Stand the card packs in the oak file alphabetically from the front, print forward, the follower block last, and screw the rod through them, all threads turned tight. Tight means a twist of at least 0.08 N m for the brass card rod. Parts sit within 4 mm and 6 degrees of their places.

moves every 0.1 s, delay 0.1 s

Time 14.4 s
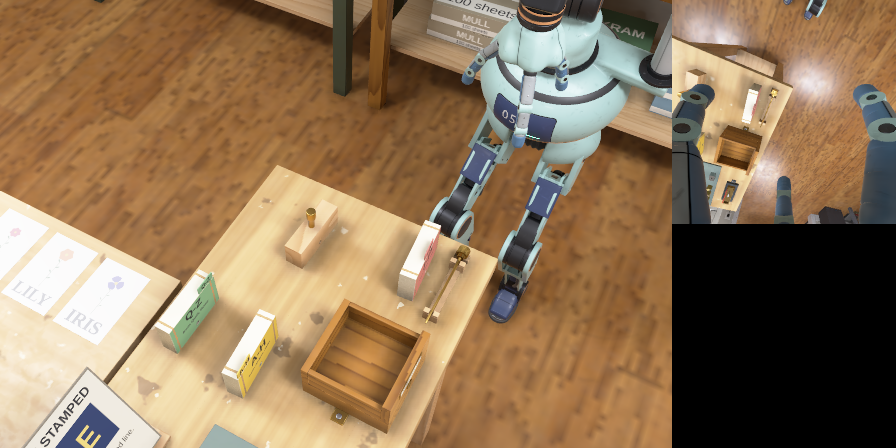C555 R563700445499600500581500441142t500418647i571541647m429541647e599640525

hold
B503499500
B511496500
B522491500
B533487500
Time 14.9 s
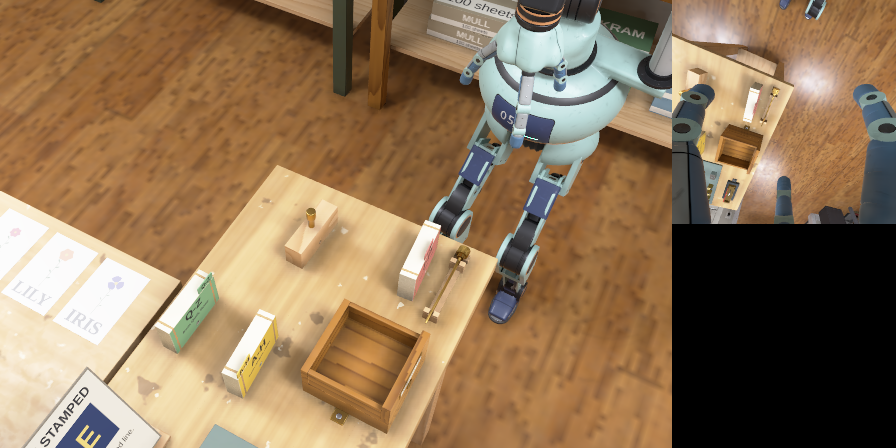C555 R561700444499600500581501441142t500418647i571541647m429541647e597640524

B542483500
B550480500
B555478500
B559477500
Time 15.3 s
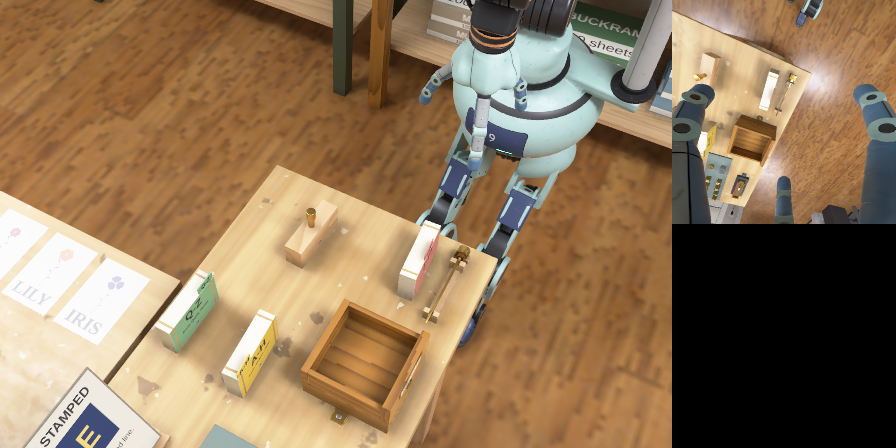C555 R539700431499600500581501441142t500418647i571541647m429541647e575639510

B560477500
B559477500
B556478499
B551479499
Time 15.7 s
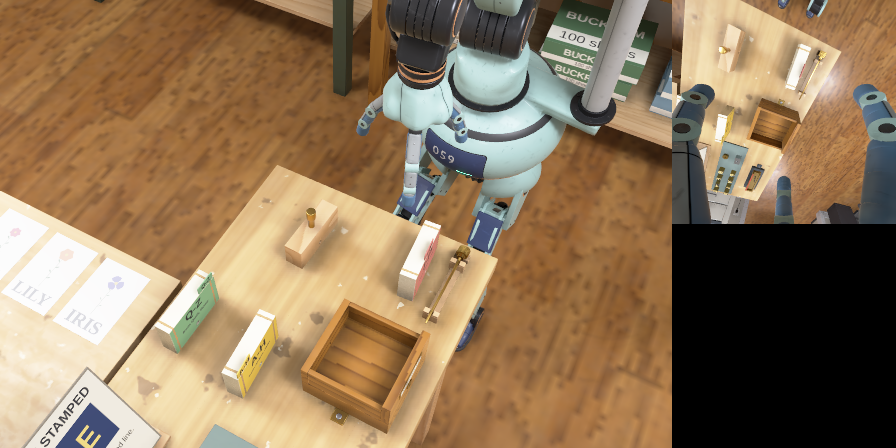C555 R518701417499600500581500441142t500418647i571541647m429541647e557639498

B544482500
B535486500
B526490500
B515494500
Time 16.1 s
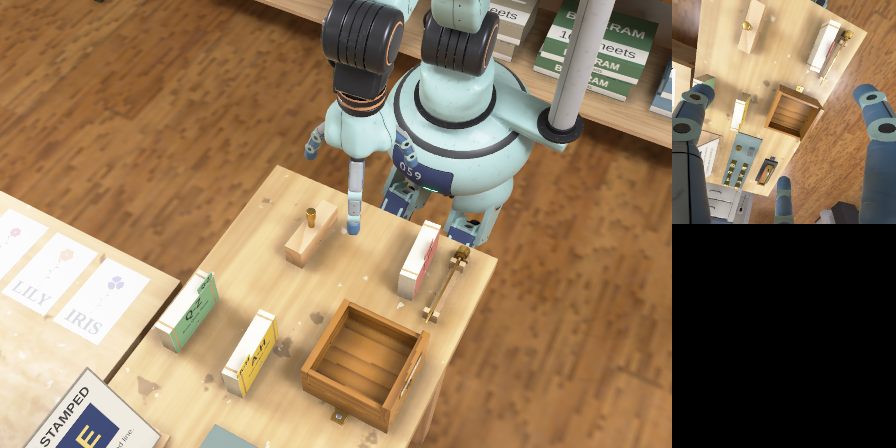C555 R500701406500600500581500441142t500418647i571541647m429541647e537640485

hold
hold
hold
hold
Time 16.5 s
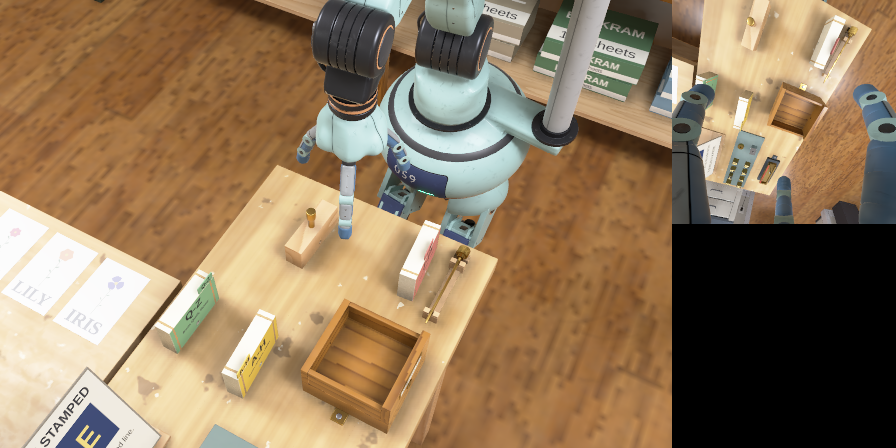C555 R500700406499600500581500441142t500418647i571541647m429541647e536640485

hold
hold
hold
R497505498500508500500t500502500i498499500m502499500
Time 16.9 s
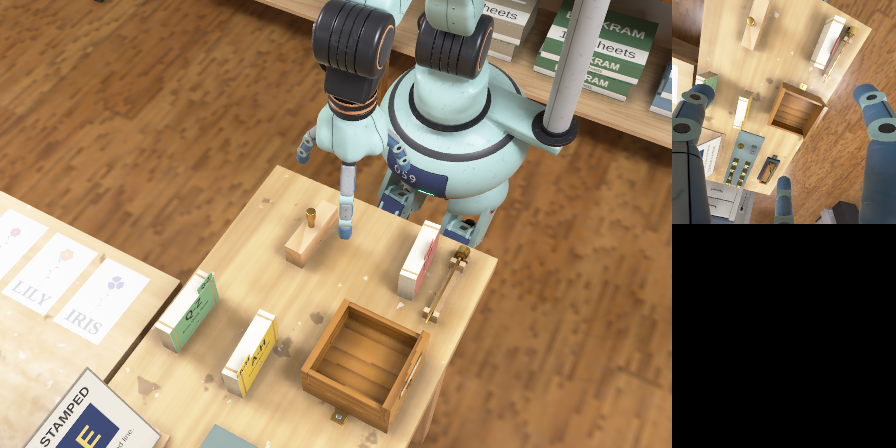C555 R500700406499600500581500441142t500418647i571541647m429541647e536640485

R492511495500516500500t500512500i490494500m510494500
R488516492500522500500i490494500m510494500
R486518491500527500500t500510500i491495500m509495500
R485520491500530500500t500507499i491495499m509495499
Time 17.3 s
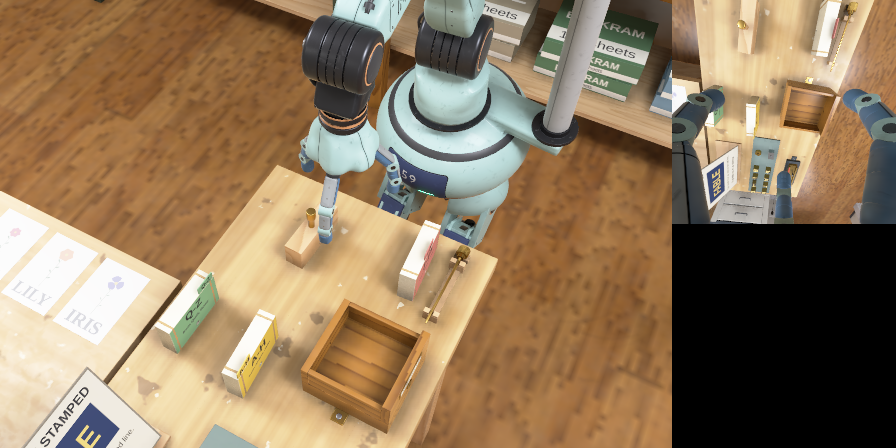C555 R496706403499600500562500422126t500429647i561535647m439535647e534641482

R485521490500531500500t500506500i491495500m509495500
R484521490500532500500t500505500i491495500m509495500
R483521490500532501500t500506500i490494500m510494500
R484522490500532501500t500507500i490494500m510494500
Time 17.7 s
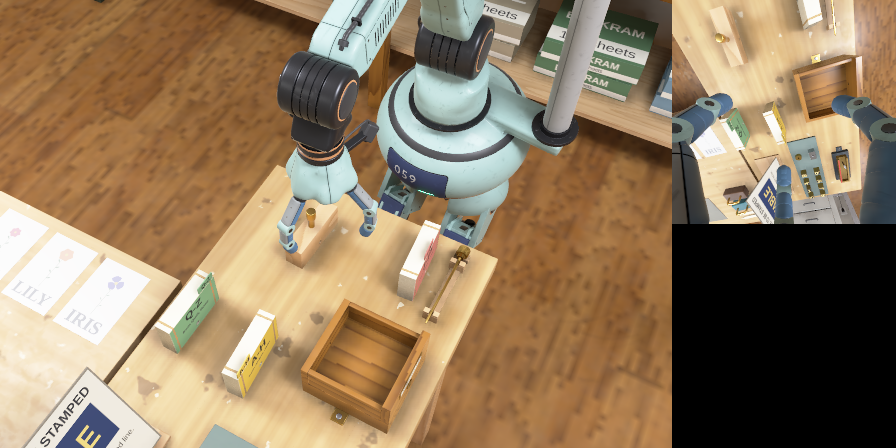C555 R488716398500600501513501401103t500437647i550529647m450529647e529645474

R484522489500533500500t500508500i490494500m510494500
R484522489499533500500t500508500i490494500m510494500
R484522490499532501500t500508500i490494500m510494500
R484522490500533500500t500508500i490494500m510494500
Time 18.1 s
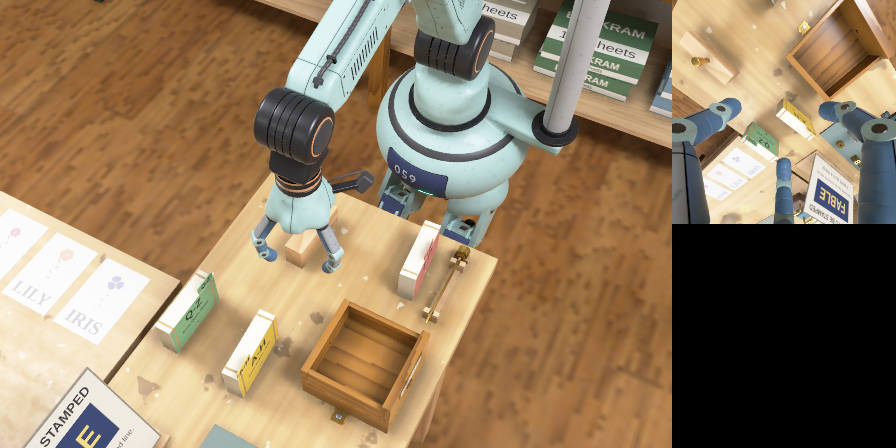C555 R482725394500600500469500405082t500446647i540523647m460523647e525648469

R483521490500533500500t500508500i495498500m505498500
R483522489500532500500t500511500i496498500m504498500
R484522489500532500500t500512500
R484522490500533501500t500503499i493496498m507496498
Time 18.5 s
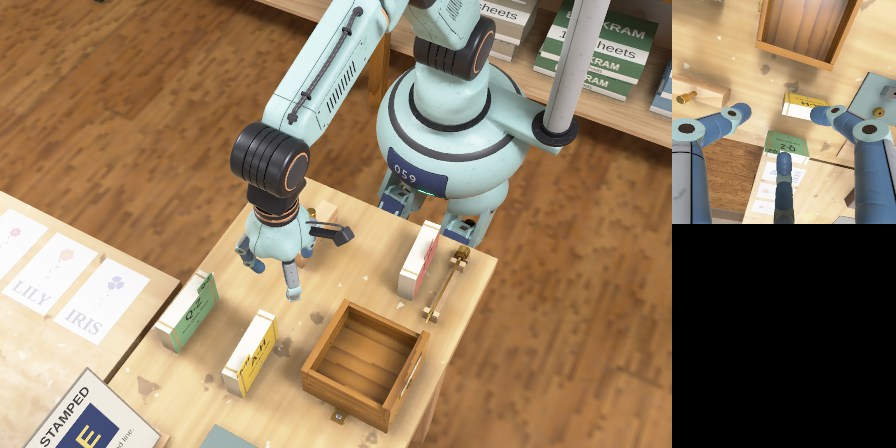C555 R474736389501600501424501436062t500459647i532519647m468519647e518656461

R484522490499533501500t500513497i480488493m520488493
R484522490499533500500t500505499i495497499m505497499
R484522490500532500500t500515497i488493496m512493496
R484522489500532501500t500497502i511506504m489506504
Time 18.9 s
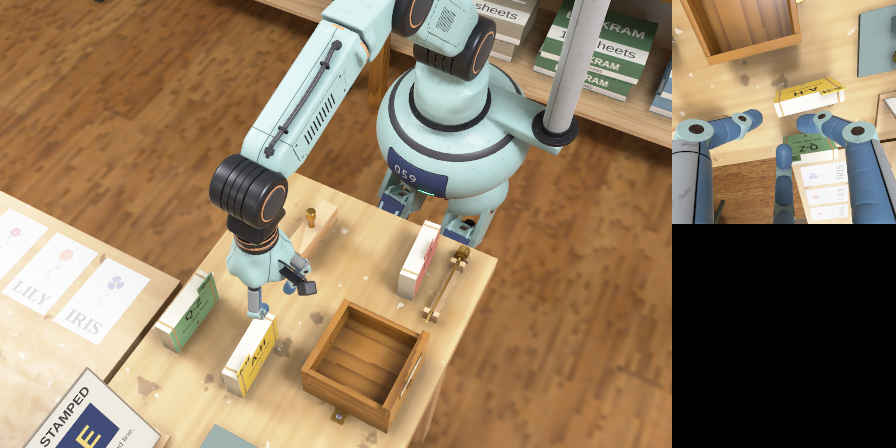C555 R466745385501600500402501480038t500469645i521512644m479512644e513663455

R484521489500532501500i510506503m490506503
R485520491500530500500
R486519492499527500500
R489516492499524500500t500499500i502501500m498501500
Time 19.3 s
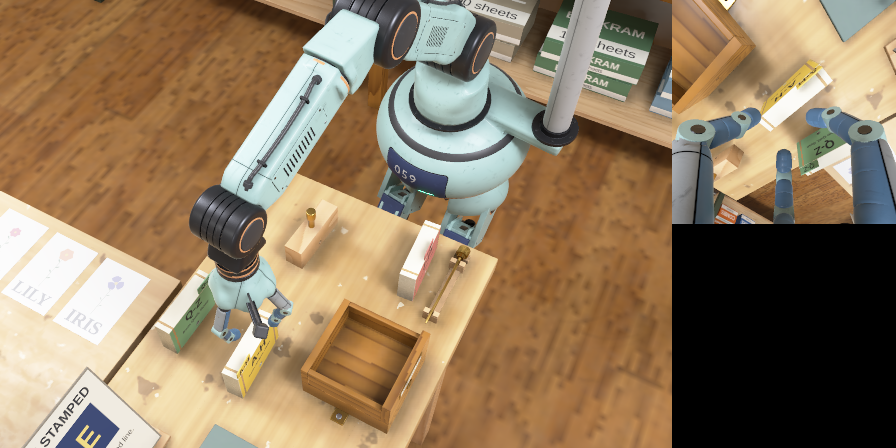C555 R460753381501600501402500521054t500465647i530517647m470517647e509669451

R492512494500519501500
R495507497500510501500
hold
hold
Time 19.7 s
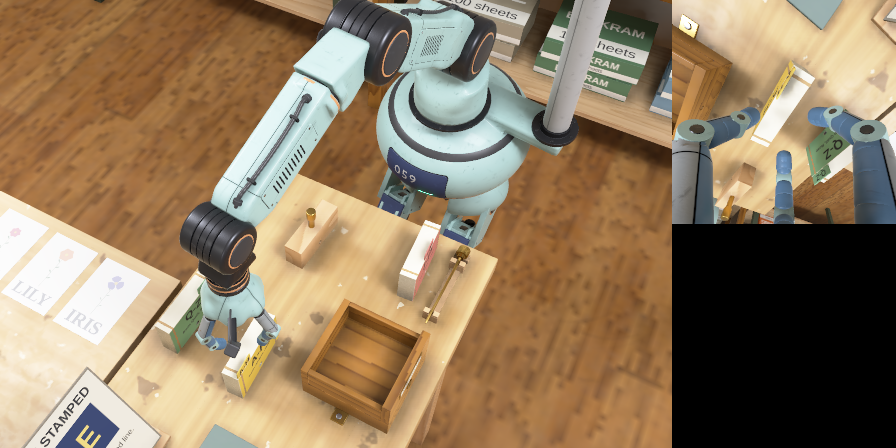C555 R457758379500600500410500543056t500464647i531518647m469518647e506675448

R500499500500500500500
hold
hold
R499507502
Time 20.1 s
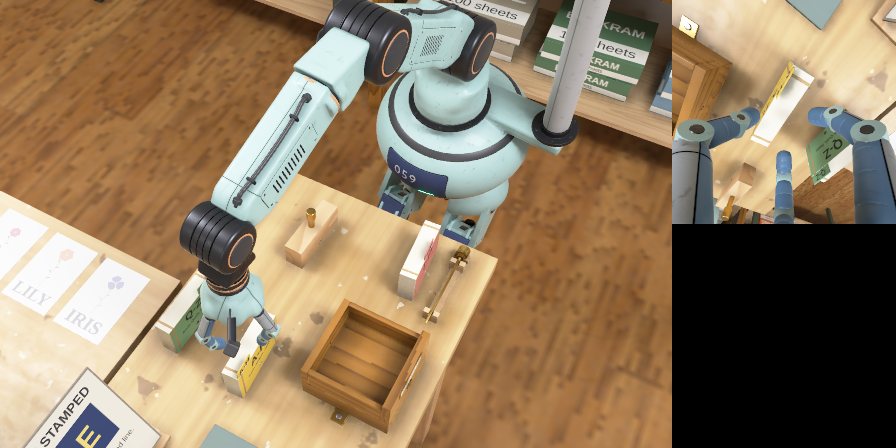C555 R457757379500600500410500543056t500464647i531518647m469518647e506675448

R499515504
R499522504
R498524503500501500500
R499521502
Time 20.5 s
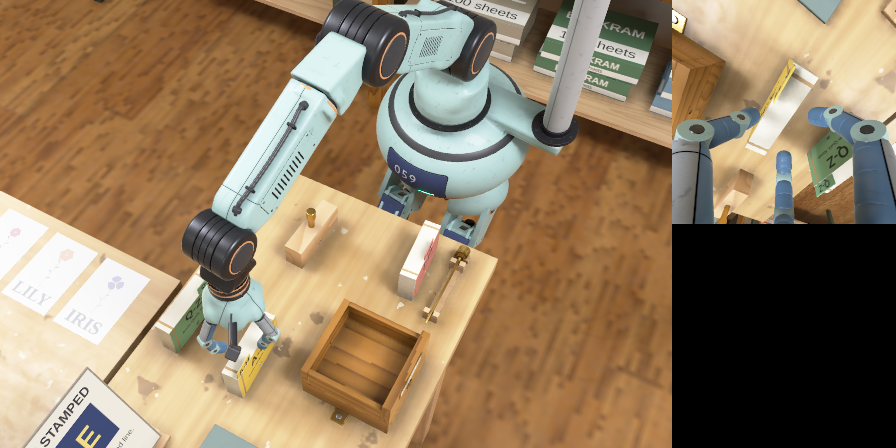C555 R457765380500600500410500543056t500464647i531518647m469518647e505676447

R500515501t500506500i495497500m505497500
R500508500t500512500i489494500m511494500
R500504500t500512500
R500502500t500501499i498499499m502499499
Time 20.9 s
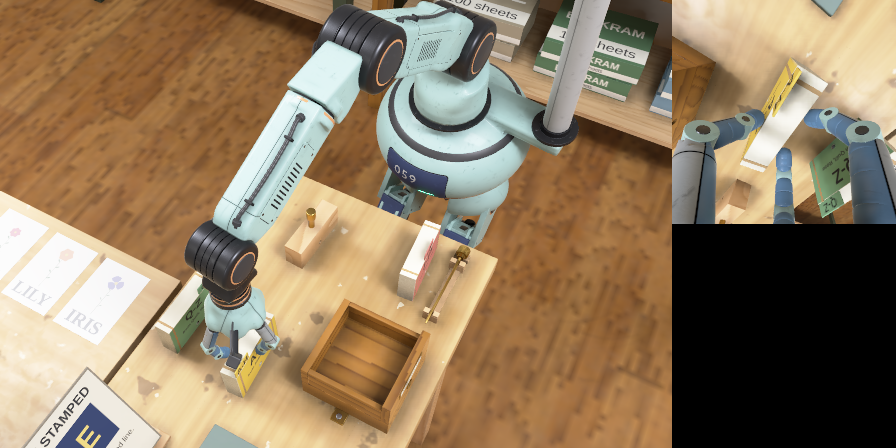C555 R457770380500600500410500543040t500472647i524514647m476515647e504678446

Rt500502497i498498497m503497497
Ri498497497
Rt500509498i492495497m507495497
Ri494496499
